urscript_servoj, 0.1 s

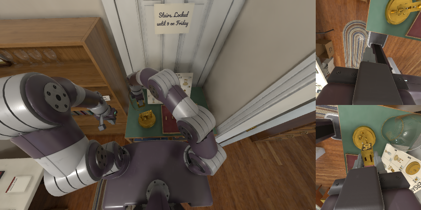R joints -38 39 20 69 -2 51 -70, 454 98 269, 1 -1 -100, 94 33 1, 32. L joints 18 -11 28 131 2 31 -19, 280 240 325, 1 0 -100, 0 -100 0, 0. Torso joints 918. Base. Camera 20 -22 902, 54 -1 -84, -3 -100 -1
servoj([-0.6682, 0.6882, 0.3577, 1.1957, -0.0305, 0.8976, -1.2211]) # right
rq_move(168) # right
servoj([0.3098, -0.1912, 0.4963, 2.2870, 0.0300, 0.5432, -0.3359]) # left
rq_move(255) # left
set_torso([0.918])
set_base([0.000, 0.000, 0.0000])

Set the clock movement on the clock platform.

servoj([-0.6707, 0.7516, 0.3882, 1.1800, -0.0317, 0.8204, -1.2222]) # right
rq_move(202) # right
servoj([0.3102, -0.1925, 0.4967, 2.2885, 0.0312, 0.5423, -0.3373]) # left
set_base([0.000, 0.000, 0.0003])
